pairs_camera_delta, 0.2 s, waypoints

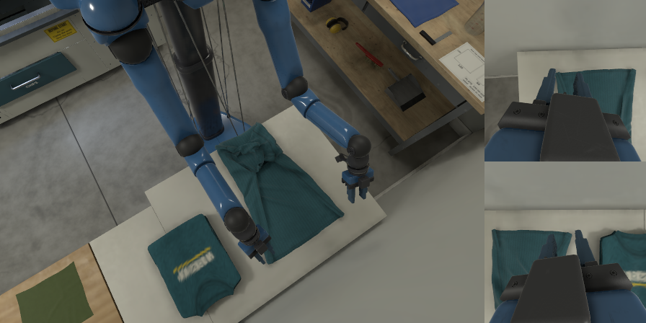R 83 326 926, 44 67 59, -73 66 -21, 36. L 426 131 986, 21 81 55, -94 31 -10, 36. Base. Camera 1243, 0 -30 -95

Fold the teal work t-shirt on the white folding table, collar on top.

R: position x=+0 y=+4 z=+13 | L: position x=+0 y=+5 z=+14 | base forward=+0 left=+0 turn_left=+0.0
